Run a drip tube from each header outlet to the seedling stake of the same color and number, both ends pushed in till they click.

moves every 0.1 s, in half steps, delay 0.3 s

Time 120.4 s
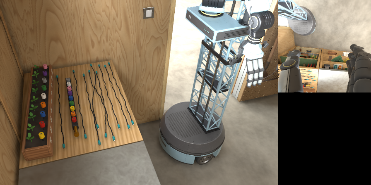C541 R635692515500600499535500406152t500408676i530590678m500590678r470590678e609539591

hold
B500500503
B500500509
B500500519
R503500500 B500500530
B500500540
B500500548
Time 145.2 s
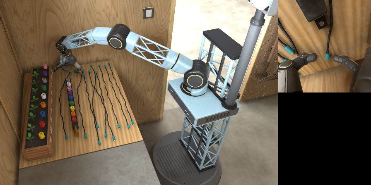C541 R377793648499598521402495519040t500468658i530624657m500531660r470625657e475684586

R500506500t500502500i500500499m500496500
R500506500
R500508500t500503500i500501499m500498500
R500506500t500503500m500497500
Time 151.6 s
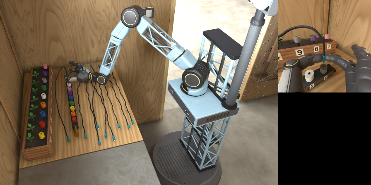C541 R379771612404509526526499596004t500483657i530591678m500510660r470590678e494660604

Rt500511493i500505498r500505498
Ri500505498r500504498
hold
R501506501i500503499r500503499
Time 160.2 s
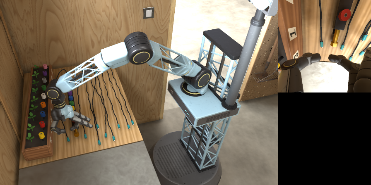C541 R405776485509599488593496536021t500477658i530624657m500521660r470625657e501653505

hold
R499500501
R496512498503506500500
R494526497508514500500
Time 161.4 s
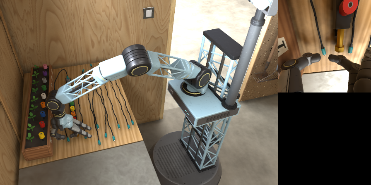C541 R403789484507600496598494518021t500477658i530624657m500521660r470625657e500664494

R500508500
R500506500t500500501m500499500
Rt500504501m500495500
hold
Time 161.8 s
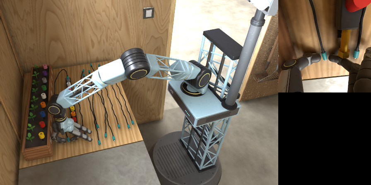C541 R403795484506600496598495517021t500478657i530624657m500521660r470625657e499666493

Rm500495500
Rt500503501m500496500
hold
Rt500500499m500497498r500499501
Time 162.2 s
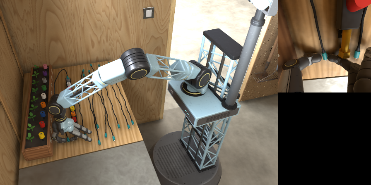C541 R403795484505600496598495517013t500481657i530624657m500517660r470625657e499667493

Rt500502498i500496503m500493496r500494505
R503504500t500504497i500492507m500489494r500493506
R505500493t500505498i500493506r500492506
R506496483t500506498i500492506m500491496r500492506
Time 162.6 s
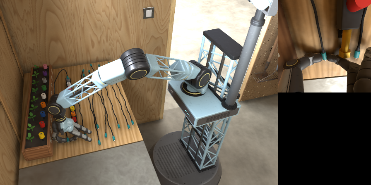C541 R403795484506600496598495517011t500482657i530624657m500516660r470625657e498667493

R508494473i500492506m500491496r500492506e512504478
R508496471t500507498i500492506r500492505e516512467
R507498475i500492505m500491496r500492505e514510471
R505498482t500505498i500495503m500492497
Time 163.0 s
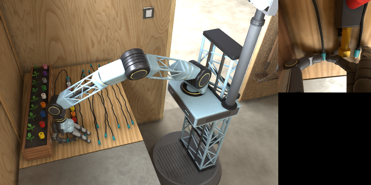C541 R404794482506600496598495517007t500482657i530614666m500512659r470614665e500667491

R503498492t500502499i500501500m500497499r500501500
Rt500499499i500504498m500500499r500505497
Ri500503498m500500499
Rt500498500i500502499m500500499
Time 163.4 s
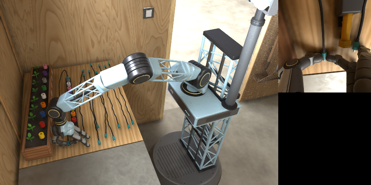C541 R405794477507600496598494518007t500483657i530608670m500513660r470606671e502668487

R500500500m500501499
Rt500497500m500503499
Rt500495500i500503497m500506500r500504497
Ri500506495r500508494
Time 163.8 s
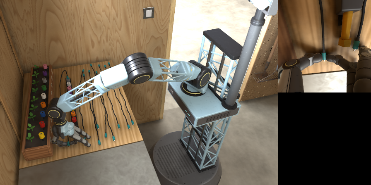C541 R405794477506600496598494517010t500481657i530612667m500514659r470611668e502668487

Rt500498501i500510492m500504501r500510492
Ri500510492r500509493
R497498506493488498500i500509493r500506495
R494498511487474495500i500505495
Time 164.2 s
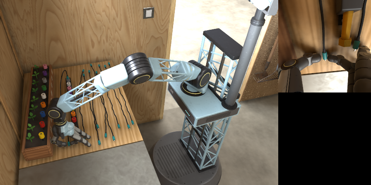C541 R405794477506600496598494517018t500477657i530612667m500519659r470615665e502668487

R492496515485466495500i500503497
R492496512483466496500i500504496r500501499
R495498507489476497500t500499500i500503497
Rt500498500i500503497
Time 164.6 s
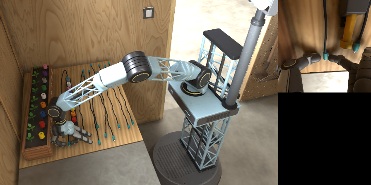C541 R405794479509599492595494530020t500478658i530621660m500520660r470624658e498667493

hold
Ri500503497
hold
R500502497499508499500t500498500i500503497
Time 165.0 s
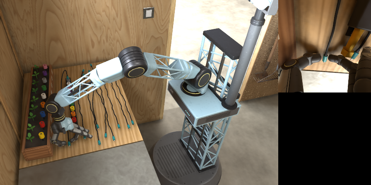C541 R404794480512598487590495543019t500478658i530619662m500520660r470624657e496667497

R504506496497516497500i500506494
R503510497497516497500
R503512500
Rt500499501
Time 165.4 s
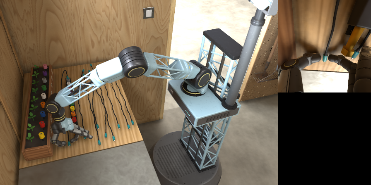C541 R405794479511598485592495538021t500477658i530618663m500520660r470624657e496666497

Ri500507494
Rt500502501i500506495m500497500
Rt500504501m500496500
R501508501500500497500t500504501m500496500
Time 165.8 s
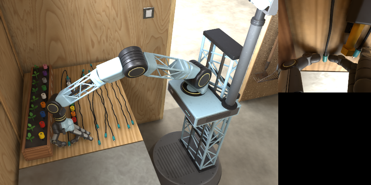C541 R405795479511598484594495535021t500476657i530620661m500520660r470624657e496666497

Rt500504501m500496500
R503508500m500496500
Rt500503501m500496500
Rm500500501
